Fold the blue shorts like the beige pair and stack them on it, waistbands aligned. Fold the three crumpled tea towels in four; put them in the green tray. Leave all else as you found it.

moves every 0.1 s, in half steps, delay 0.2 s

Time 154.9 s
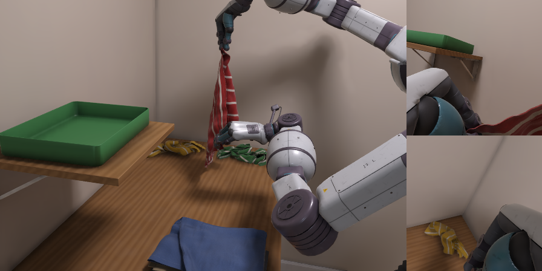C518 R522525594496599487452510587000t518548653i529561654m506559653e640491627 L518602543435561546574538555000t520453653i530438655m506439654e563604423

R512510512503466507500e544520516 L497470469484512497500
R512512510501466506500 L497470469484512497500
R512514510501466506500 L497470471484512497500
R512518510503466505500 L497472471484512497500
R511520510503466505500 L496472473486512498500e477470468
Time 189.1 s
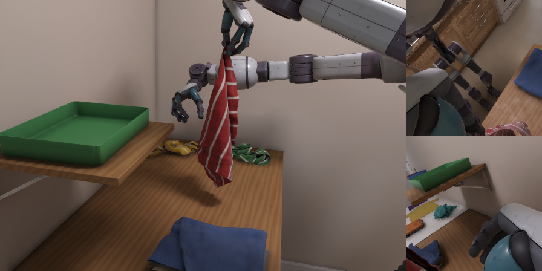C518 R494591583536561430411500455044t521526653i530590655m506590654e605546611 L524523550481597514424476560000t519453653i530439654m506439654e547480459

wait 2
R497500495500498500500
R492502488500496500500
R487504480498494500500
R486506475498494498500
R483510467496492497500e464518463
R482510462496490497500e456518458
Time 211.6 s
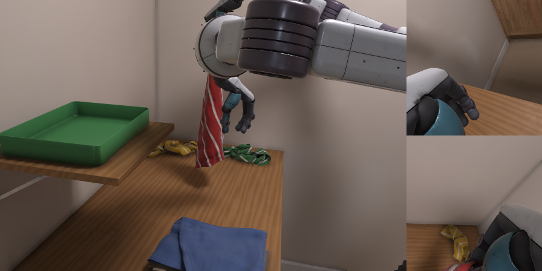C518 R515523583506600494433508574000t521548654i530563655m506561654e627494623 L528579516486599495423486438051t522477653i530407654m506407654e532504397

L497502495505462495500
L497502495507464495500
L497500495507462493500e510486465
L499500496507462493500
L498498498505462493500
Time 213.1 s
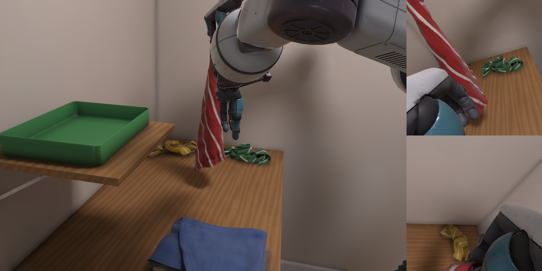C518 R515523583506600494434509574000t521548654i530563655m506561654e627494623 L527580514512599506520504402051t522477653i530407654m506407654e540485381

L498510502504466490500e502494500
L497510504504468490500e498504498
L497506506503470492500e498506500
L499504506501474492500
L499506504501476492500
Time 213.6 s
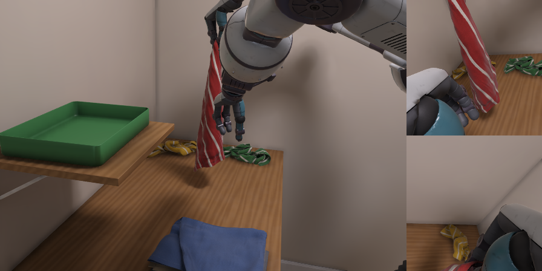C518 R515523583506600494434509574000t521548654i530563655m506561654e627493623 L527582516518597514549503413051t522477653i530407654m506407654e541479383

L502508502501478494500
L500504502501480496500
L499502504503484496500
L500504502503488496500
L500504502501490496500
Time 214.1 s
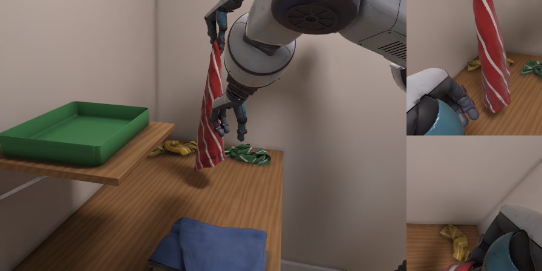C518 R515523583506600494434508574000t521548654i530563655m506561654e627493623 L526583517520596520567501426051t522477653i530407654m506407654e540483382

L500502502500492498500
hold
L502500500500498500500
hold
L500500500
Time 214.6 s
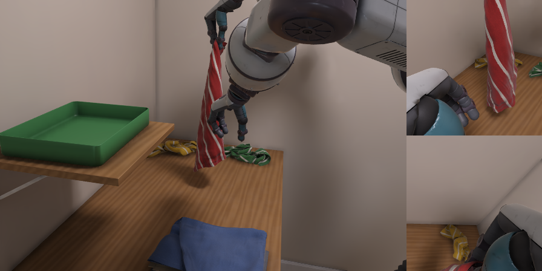C518 R515523583506600494434508574000t521548654i530563655m506561654e627493623 L526584518521595523573500432051t522477653i530407654m506407654e539486381

hold
hold
hold
hold
Le495524491
L502500502e491550480
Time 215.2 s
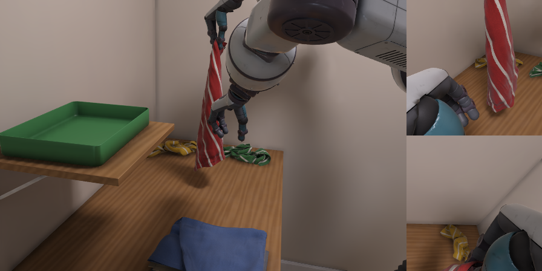C518 R515523583506600494434508574000t521548654i530563655m506561654e627493623 L526584518521595523573500432051t522477653i530407654m506407654e539486381

Le490564474
Le492564474
Le493566479
Le495568481
L502498502e497566483
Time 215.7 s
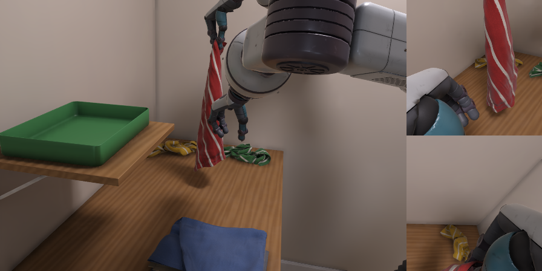C518 R515523583506600494434508574000t521548654i530563655m506561654e627493623 L526584518521595522573500432051t522477653i530407654m506407654e538498377

Le496568485
Le498568488
Le500568490
L500498502e501566492
Le503568494
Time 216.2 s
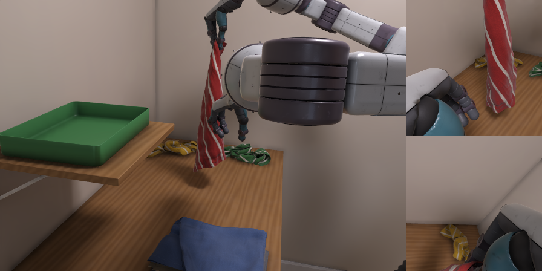C518 R515523583506600494434508574000t521548654i530563655m506561654e627494623 L526584518521595522574500432051t522477653i530407654m506407654e537516373

Le505566497
L502500500500502500500e507566497
Le506566501
L500500502e508566503
Le509568506
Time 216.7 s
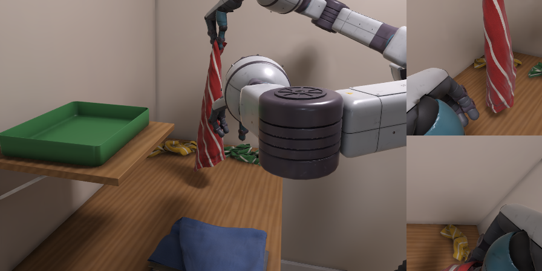C518 R515523583506600494434508574000t521548654i530563655m506561654e627493623 L527584517521595522573500432051t522477653i530407654m506407654e538533371

Le511566508
Le512566510
L502500502e512566512
Le514566514
Le515566517
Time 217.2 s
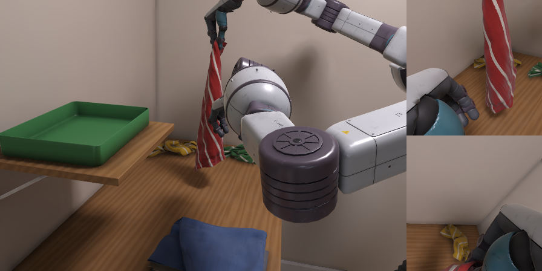C518 R515523583506600494434508574000t521548654i530563655m506561654e627493623 L526584517521595522573499432051t522477653i530407654m506407654e540551373

Le517564517
R500498498500502500500 L502500502502498500500e514548514
R500500498498506500500 L502502502502494500500
R501500496498510500500 L504502503504490499500
R501500496500512500500 L503502505504488499500
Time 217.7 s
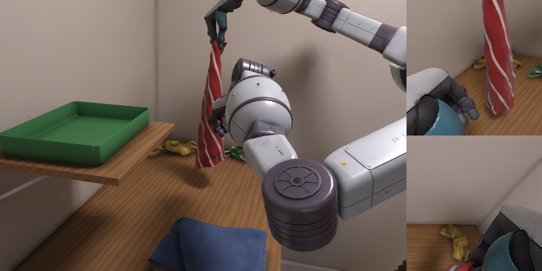C518 R515523583506600494434509575000t521548654i530563655m506561654e627493623 L526584518521595523574500433051t522477653i530407654m506407654e544567377

R501500494500516500500 L505504505506484499500
R501498494500520500500e486486489 L505504505506482499500
R501500494498522500500 L507508507509478497500
R501500492498526498500 L509506510509474497500
R500500490500528498500e480482485 L509508510509472497500
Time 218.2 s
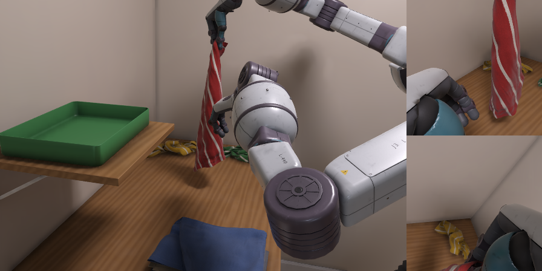C518 R515523581505600492446509584000t521548654i530563655m506561654e624492621 L527585519519593531583502444051t522477653i530407654m506407654e546571377

R500498490500530500500e485466481 L509508510511472498500
R500498490498530500500e489458480 L511510510511470496500
R502502490498530498500e486458477 L512512510511470496500
R502498490500530498500e488458478 L510506512511470498500
R501500492500530498500e486458475 L510510512509470497500
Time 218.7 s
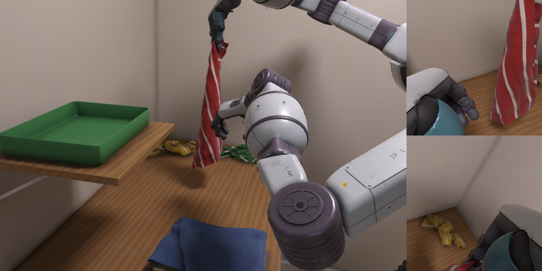C518 R515523579503599489470511595000t521548654i530563655m506561654e620486617 L529587522512589544595503468051t522477653i530407654m506407654e549579380

R499498492498530500500e488458474 L510508514511470498500e507516517
R500496490498530500500e491454472 L510506516511470498500e512534535
R502502490498530500500e489458472 L512512514509470495500e517548543
R502500490500530500500e489460472 L514512514509470495500e517546545
R500492490500530500500e491456470 L510506516510470500500e515532543
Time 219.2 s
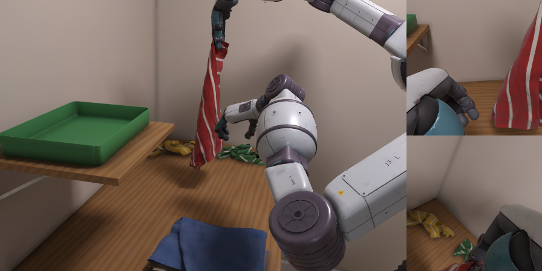C518 R515523576500599487497513599000t521548654i530563655m506561654e617474610 L532589526501584554600502495051t522477653i530407654m506407654e552586387

R502500490498530500500e489460468 L514512514510470502500e517534545
R502500488498530500500e490470474 L513512516508470503500
R502498490498530500500 L513510518508470503500
R500498490498530500500 L513510520507470505500
R501504492498530500500e485492483 L513514518507470505500
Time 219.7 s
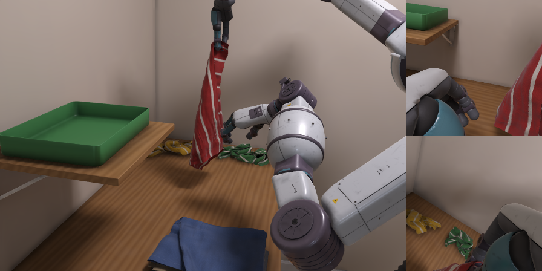C518 R516523574497599487522514597000t521548654i530563655m506561654e614465603 L534591529487579560598501520051t522477653i530407654m506407654e557597399

R500500490500530502500e492472474 L513510520507470505500
R502498490500530502500e492472474 L515512521507470505500
R502498488498530500500e487486480 L515512519507468505500
R502500490498530500500 L513514520507468505500
R499500492498528500500 L512512524507470505500e532528564
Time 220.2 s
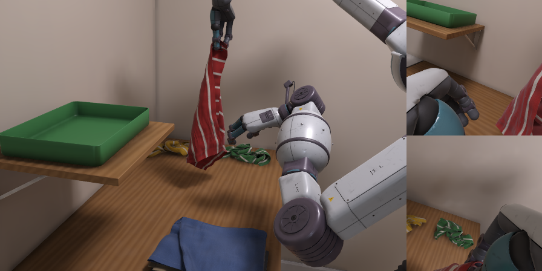C518 R516523571491599487550515585000t521548654i530563655m506561654e611460598 L537594535465573559587502549051t522477653i530407654m506407654e562604413

R499498492498528500500 L512510524507472505500e559546569
R502500490498526500500 L513508520508474503500e586562569
R504500490498522500500 L511508516508476503500e593562564
R503498492498520502500e495494491 L508506513505480505500e580546554
R501500494498516500500e498488488 L508508513503482505500e566532544
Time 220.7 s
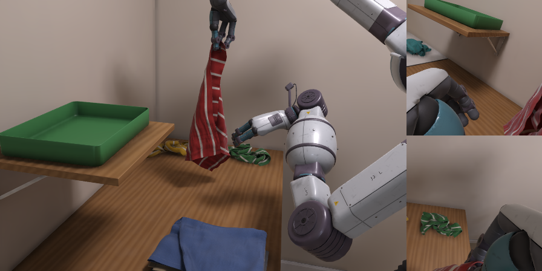C518 R516523569488599488570517569000t521548654i530563655m506561654e608460595 L539597540449568553572500570050t522477653i530407654m506407654e576615431

R499500496500512500500e498484486 L506506511504486503500e547520534
R499500496500510500500e500482486 L503504509504490503500e533512524
Re500488490 L501504504502494502500
hold
hold
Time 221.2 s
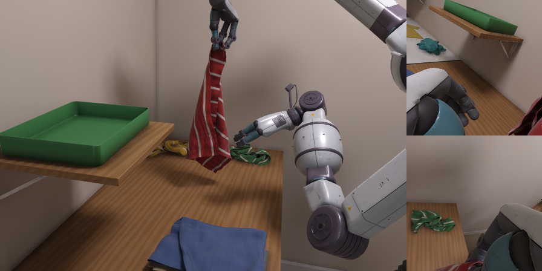C518 R516523567487598489578517560000t521548654i530563655m506561654e607457592 L541598542441565548563500578050t522477653i530407654m506407654e591623441

hold
hold
hold
hold
hold
hold
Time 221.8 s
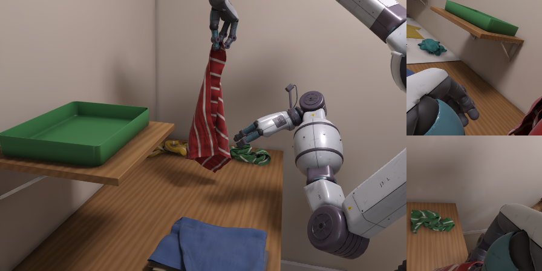C518 R516523567487598489578517560000t521548654i530563655m506561654e607456591 L541598542440565547562500579050t522477653i530407654m506407654e592623442

hold
hold
hold
hold
hold
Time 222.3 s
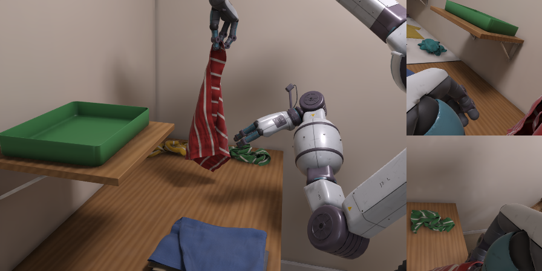C518 R516523567487598489578517560000t521548654i530563655m506561654e607456591 L541598542440565547562500579050t522477653i530407654m506407654e592623442

L498500502502498500500
L495502503t500496500i500503500m500504500
R500500500500502500500 L493502505502496502500t500492500i500507500m500507500
L491504507501494504500t500490500i500510500m500510500e493494507
L488506510501492504500t500498500i500501500m499500500e488492508
L484506511503492505500t500494499i500503499m500501499e490490509
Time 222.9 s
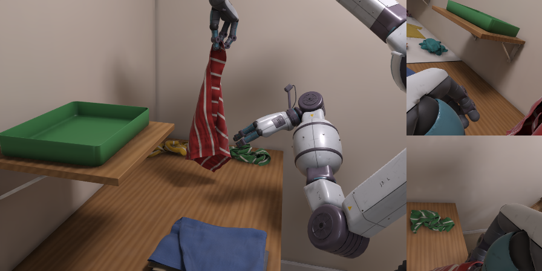C518 R516523567487598489579517559000t521548654i530563655m506561654e607456591 L539598543438563546560500580040t522472653i530412654m506412654e592623443

L482506511503492505500t500501500i500502500m500502500e492492511
L482508513503490505500t500498500e490490512
L482510513503490505500t500499501i500502501m500503501e491490515
L479506515505490507500t500496500i500501500m500500499e491488515
L479508515503490507500t500501500m500501500e491490515
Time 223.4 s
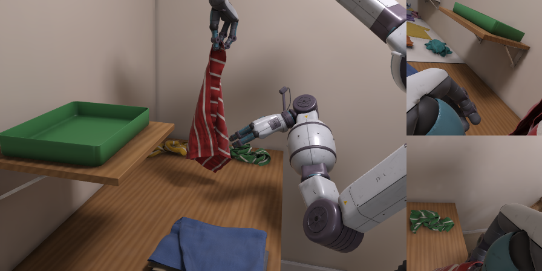C518 R516523567487598489579517559000t521548654i530563655m506561654e607456591 L535600546432559543553500585031t522468653i530416654m506416654e590621446

L479510515503490507500t500499500i500502500e491490517
L479510515503490505500t500495499i500504499m500503500e491488517
L477508514505490505500t499500500i500499500m499500500e491486517
L477508514505490505500t500501500i500499500m500500501e493486519
L480512513503490507500m500499501e493488519
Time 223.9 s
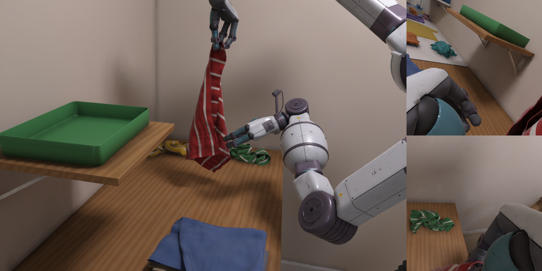C518 R516523567487598489579517559000t521548654i530563655m506561654e607456591 L529602550425554538545500589025t522464653i530420654m506418654e587617450

L478510512503492507500e486484514
L474510512501494504500m500500499e478480510
L472508509502496502500e473476506
L472512508502496502500e469478503
L471512505e465476500
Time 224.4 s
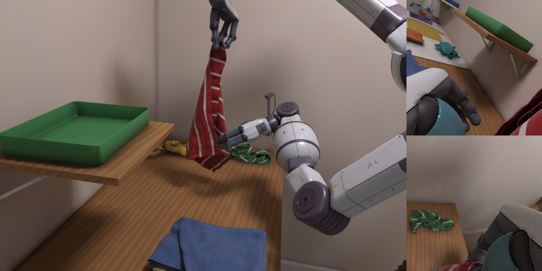C518 R516523567487598489579517559000t521548654i530563655m506561654e607456591 L522605553419549533538500593028t522466653i530418654m506418654e584613454

L473516504500498502500e466474496
L475516502e466472494
L478520500e469474493
L484524499e475484492
L488522498e483490491
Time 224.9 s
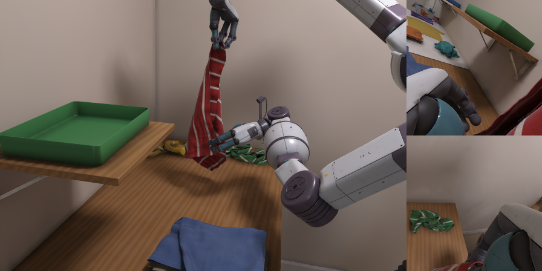C518 R516523567487598489579517559000t521548654i530563655m506561654e607456591 L515608554417546531536500593028t522466653i530418654m506418654e575606454

L492518497500500498500e493496493
L494514497
L498514498
L498512498
hold
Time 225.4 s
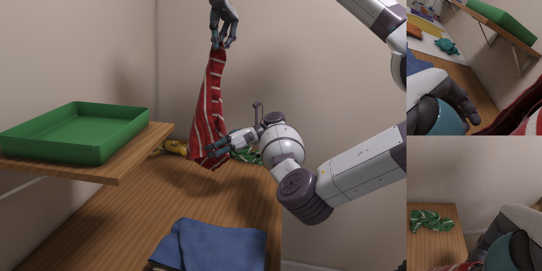C518 R516523567487598489579517559000t521548654i530563655m506561654e607456591 L512613554418547531536500593028t522466653i530418654m506418654e572604453

hold
hold
hold
hold
hold
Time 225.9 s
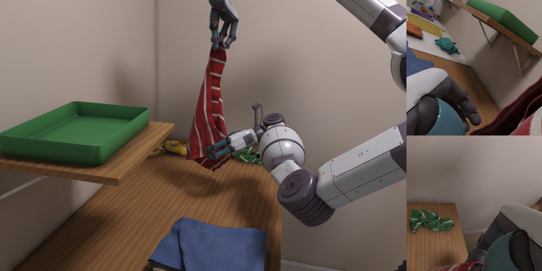C518 R516523567487598489579517559000t521548654i530563655m506561654e607456591 L512614553418547532536500593028t522466653i530418654m506418654e572605452

Lm500501500
Lt500496500i500504500m500504500
L502500500
Li500504500m500504500
Lt500497500i500504500m500504500
Lt500497500i500504500m500504500
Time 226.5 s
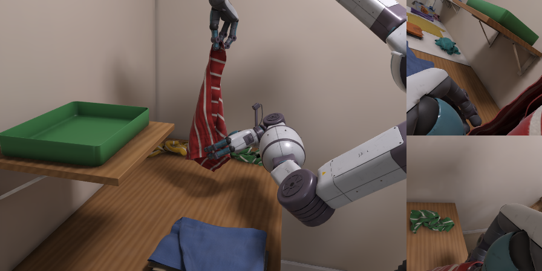C518 R516523567487598489579517559000t521548654i530563655m506561654e607456591 L512614553418547532536500593023t522463653i530421654m506421654e572605452

Li500504500m500504500
Lt499497500i500504500m500504500
Lt499497500i500504500m500504500
Lt500497500i500505500m500504500
Lt500497500i500505500m500505500
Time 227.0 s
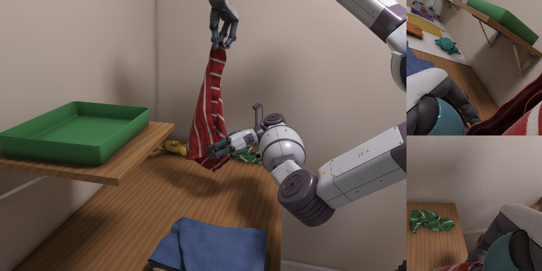C518 R516523567487598489579517559000t521548654i530563655m506561654e607456591 L512614553418547532536500593012t521459653i530427654m506427654e572605452

Lt500497500i500505500m500505500
Lt500497500i500505500m500505500
Lt500496500i500505500m500505500
Lt500496500i500505499m500505500
Lt500496500i500505499m500504500
